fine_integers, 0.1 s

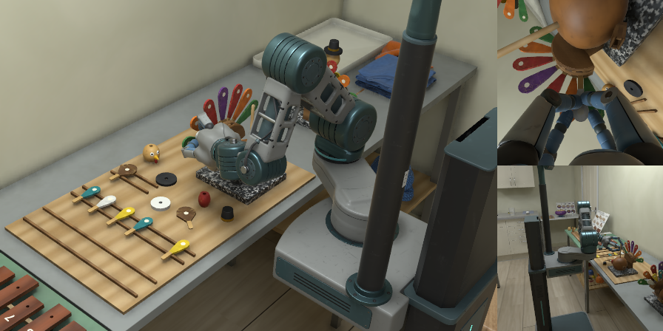R 494 19 164, 77 -52 -37, 45 85 -26, 19, tips 0 -7 155, 14 0 158, 0 31 157, -28 0 156. Base. Camera -515 1151 1114, 51 -66 -56, -76 -64 6
49405,1934,16395,3067,19742,-5775,1885,0,-716,15476,1363,0,15778,0,3069,15725,-2835,0,15648,0,0,0

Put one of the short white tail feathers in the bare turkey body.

49537,1563,16288,3071,19743,-5775,1574,0,-628,15457,958,0,15602,0,2806,15635,-2614,0,15640,0,2,0
